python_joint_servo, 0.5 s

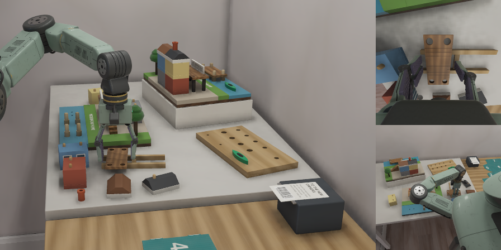R joints -69 105 82 134 74 85 33, 564 -2 33, 0 0 -100, 99 -15 0, 73. Torso joints 583. Base. Camera 438 -1396 645, 21 91 -36, 98 -22 2
arm.servo_j([-1.203, 1.829, 1.432, 2.336, 1.288, 1.491, 0.583])
arm.gripper.move(0.073)
torso.move(0.583)
base.move(0.000, 0.000, 0.000)

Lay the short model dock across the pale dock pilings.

arm.servo_j([-1.202, 1.829, 1.433, 2.336, 1.289, 1.490, 0.584])
arm.gripper.move(0.049)
